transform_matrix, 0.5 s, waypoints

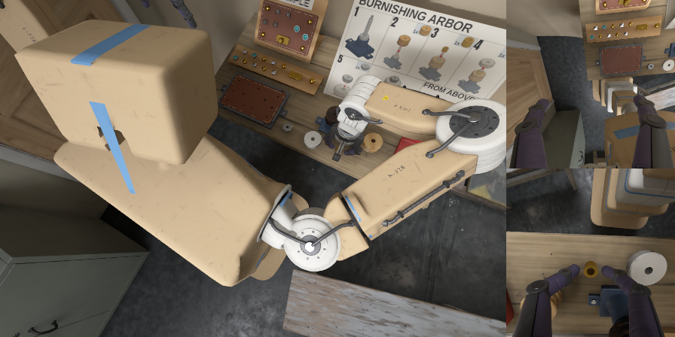R 329 -234 21, 0 0 -100, -6 100 0, 33, tips 0 -25 146, 0 24 147. L 309 268 359, 0 0 -100, 0 -100 0, 126, tips 0 75 146, 0 -74 147. Base. Camera -3 -258 848, 16 26 -95, 53 -84 -14
right matrix: -0.998 -0.057 0.000 0.329 -0.057 0.998 0.003 -0.234 -0.001 0.003 -1.000 0.021; gripper: 0.033; thumb: 0.000 -0.025 0.146; index: 0.000 0.024 0.147
left matrix: 1.000 0.000 -0.002 0.309 0.000 -1.000 -0.001 0.268 -0.002 0.001 -1.000 0.359; gripper: 0.126; thumb: 0.000 0.075 0.146; index: 0.000 -0.074 0.147
base: 0.000 0.000 0.000

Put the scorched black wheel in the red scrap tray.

right matrix: -0.998 -0.056 0.000 0.346 -0.056 0.998 0.002 -0.219 0.000 0.002 -1.000 0.121; gripper: 0.066; thumb: 0.000 -0.042 0.146; index: 0.000 0.041 0.147
left matrix: 1.000 0.000 -0.001 0.309 0.000 -1.000 -0.001 0.268 -0.001 0.001 -1.000 0.359
